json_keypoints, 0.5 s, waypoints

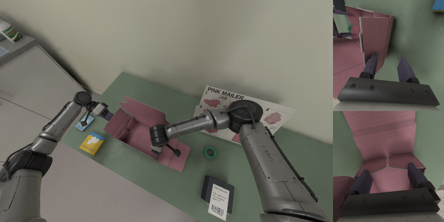R 353 32 86, 0 0 -100, -91 42 0, 87. L 501 332 104, -30 -64 -71, 31 64 -71, 51. Base. Head 0 62. Camera 226 0 712, 47 0 -88, 0 -100 0
{"right": {"points": [352.9, 31.6, 206.0, 401.5, 9.5, 85.9, 304.0, 54.2, 86.1]}, "left": {"points": [537.2, 408.3, 189.0, 512.2, 354.1, 79.1, 490.4, 309.1, 129.0]}, "base": [0.0, 0.0, 0.000], "head": [0.002, 1.081]}

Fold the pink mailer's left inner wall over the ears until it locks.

{"right": {"points": [349.4, 30.9, 195.0, 398.5, 8.1, 75.1, 300.8, 53.2, 74.8]}, "left": {"points": [495.7, 325.4, 202.4, 477.5, 287.0, 82.6, 449.3, 227.9, 135.3]}, "base": [-0.1, 0.0, 0.000], "head": [0.005, 1.080]}
